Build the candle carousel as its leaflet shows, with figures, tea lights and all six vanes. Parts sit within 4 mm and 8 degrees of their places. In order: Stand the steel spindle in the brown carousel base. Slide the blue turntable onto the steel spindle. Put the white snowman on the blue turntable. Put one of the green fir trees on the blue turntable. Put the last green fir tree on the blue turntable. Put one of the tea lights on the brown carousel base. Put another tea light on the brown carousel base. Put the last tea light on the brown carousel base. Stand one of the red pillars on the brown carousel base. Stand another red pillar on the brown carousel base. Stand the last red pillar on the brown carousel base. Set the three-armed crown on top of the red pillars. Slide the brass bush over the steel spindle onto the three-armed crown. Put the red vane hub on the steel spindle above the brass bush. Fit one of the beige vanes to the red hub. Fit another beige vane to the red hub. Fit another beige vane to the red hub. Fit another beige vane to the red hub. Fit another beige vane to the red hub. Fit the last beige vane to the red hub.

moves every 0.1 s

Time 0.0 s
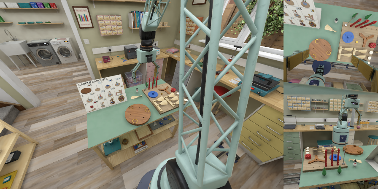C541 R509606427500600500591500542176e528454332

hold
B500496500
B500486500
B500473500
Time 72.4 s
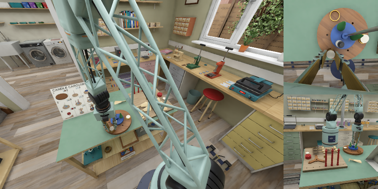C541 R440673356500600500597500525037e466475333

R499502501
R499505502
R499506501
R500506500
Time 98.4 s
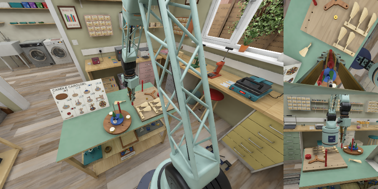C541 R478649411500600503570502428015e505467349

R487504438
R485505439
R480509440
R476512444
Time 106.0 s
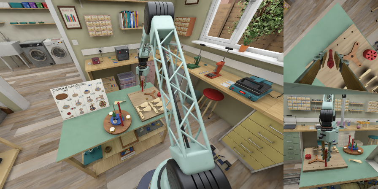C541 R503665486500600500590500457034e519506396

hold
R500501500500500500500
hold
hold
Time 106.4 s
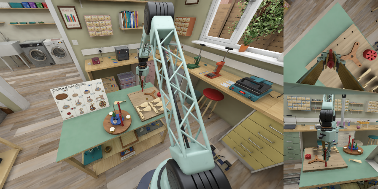C541 R503665486500600500590500457015e519506396

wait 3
R500492500
R499483500
R497473497500499500500
R493471492500498500500
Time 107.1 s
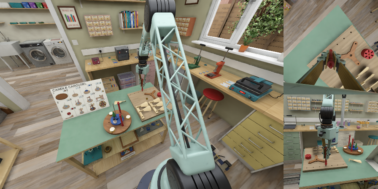C541 R503659486500600501591501458015e519502393

R483478480499494500500
R473488469499491499500
R465497460499488499500
R461498455499487500500
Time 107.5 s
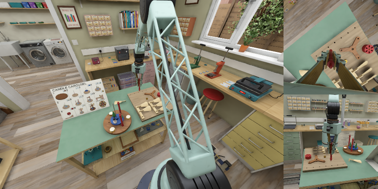C541 R492653474500600501595500469015e514493384

R460498454499487500500
R460498454498487500500
R461499454498486500500
R460499454498486501500
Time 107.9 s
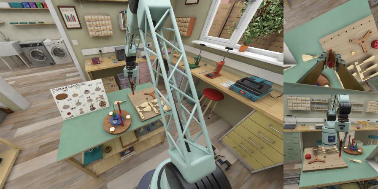C541 R475652454501600502599499489015e503485373

R460498454498487501500
R460498454498487501500
R460499453497486501500
R460499454497486501500
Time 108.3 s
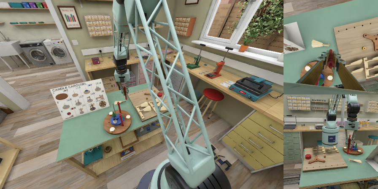C541 R458652435501600502600499509015e493480362

R459499454498487501500
R459499454498487501500
R460498454498487501500
R460499455498486501500
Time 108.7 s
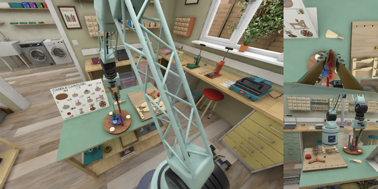C541 R440651415501600502596499529015e483476351

R461500453498486501500
R463501452498487501500
R472505448498487501500
R483509446498488501500
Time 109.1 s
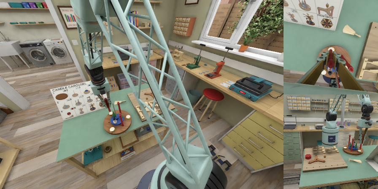C541 R425652394501600502588498547015e474474340

R497512450498491501500
R507514459498494501500
R511512473498496501500
R509507485
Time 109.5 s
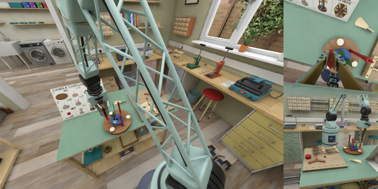C541 R426657376500600502582499557015e471472333

R505503494
hold
hold
hold
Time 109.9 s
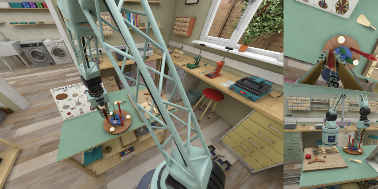C541 R427658375500600500582500557015e471472333

R501503500
R502505500
R502506500
R501506500
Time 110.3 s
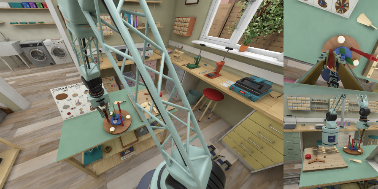C541 R428660375500600500582500557015e471473334

R500507500
R500508500
R500509500
R500508500
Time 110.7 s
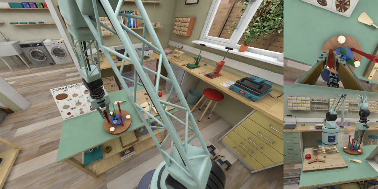C541 R428663375500600500582500557015e469475336

R500505500
hold
hold
R500501500499500500519
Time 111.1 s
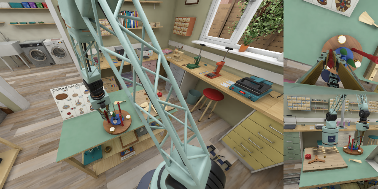C541 R428664375500600500582500557015e468475336

hold
R500501500500500500500
hold
hold
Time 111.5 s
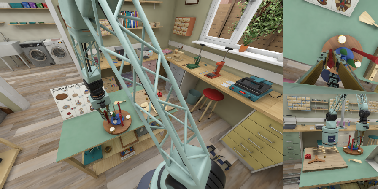C541 R428664375500600500582500557022e468475337

R500500500
hold
hold
hold
hold
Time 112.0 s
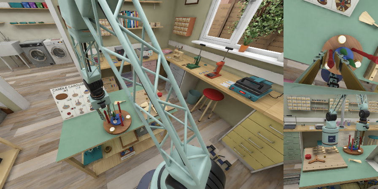C541 R428664375500600500582500557034e468475337

R496495506
R491489514
R485480525500501500500
R482474535500504500500
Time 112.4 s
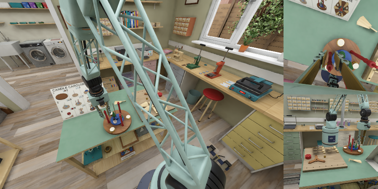C541 R425660380500600500583500556034e470475337

R487471545500511500500
R498473551500519500500
R516482551500529500500
R533492547501537500500
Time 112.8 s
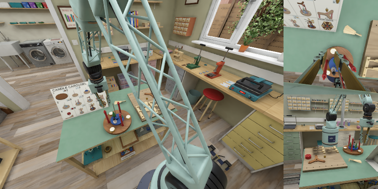C541 R424649400500600499595500532034e475475343

R545502540502541500500
R552507533502542500510
R555511528502543500500
R557512527501543499500
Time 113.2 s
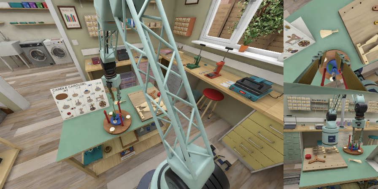C541 R445651415499600499596501471044e487476352

R556512527501542499500
R555513526501542498500
R556513526501542498500
R556513527501542498500
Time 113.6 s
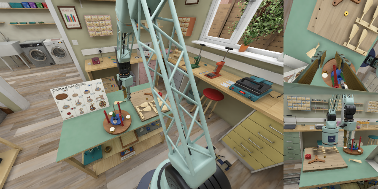C541 R468656427498600499561500420044e499477362

R557513527501542498500
R555512526501542498500
R555512526501542498500
R556513526501542498500
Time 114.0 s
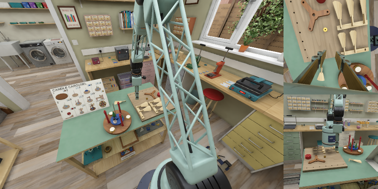C541 R491661438499600499503499400044e512481371

R556513527501542498500
R555512527501542498500
R556513527501542498500
R555513526501542498500
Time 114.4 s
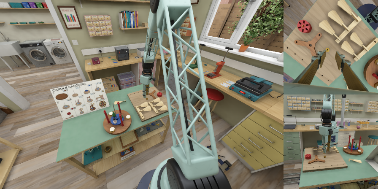C541 R515666449499600499444499417044e526487380

R550511524501538498500
R543510520501532498500
R531507514501523498500
R520505509501515498500
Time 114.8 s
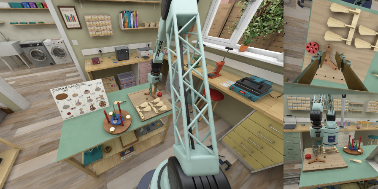C541 R533670458498600499412498453044e537492386

R509503504501507498500
hold
hold
R500500500501500499500
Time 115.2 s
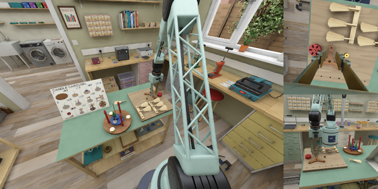C541 R536670459500600499409499458044e538493387

R500500500
hold
hold
R499504501
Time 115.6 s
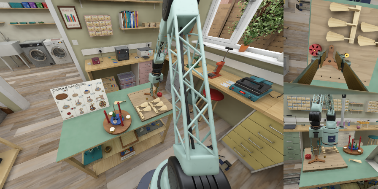C541 R536670459500600500409500459044e538492387

R499509502
R498514504
R498517505
R498515504
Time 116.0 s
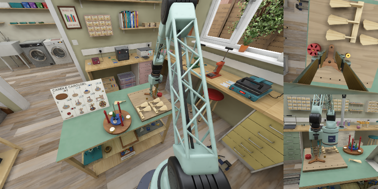C541 R535676460500600500409500459044e537496390

R499511503
R499504502
R499502501
hold
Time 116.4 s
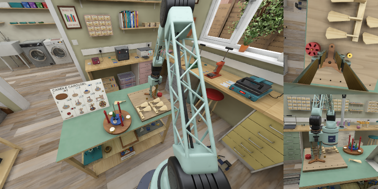C541 R534679461500600500409500459044e537498392

R500500499500500500472
hold
hold
hold
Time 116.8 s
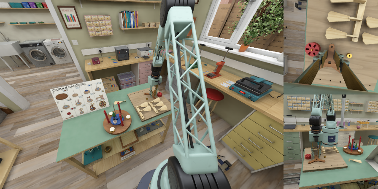C541 R534679461500600500409500459030e537498392

hold
hold
hold
hold
R500492500
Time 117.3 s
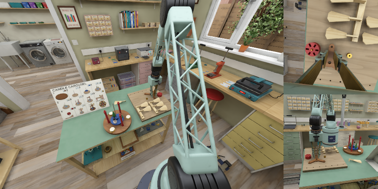C541 R534678461500600500409500459025e537498392

R498482499500498500500
R490471493500492500500
R480467487500484500500
R468466478500474500500
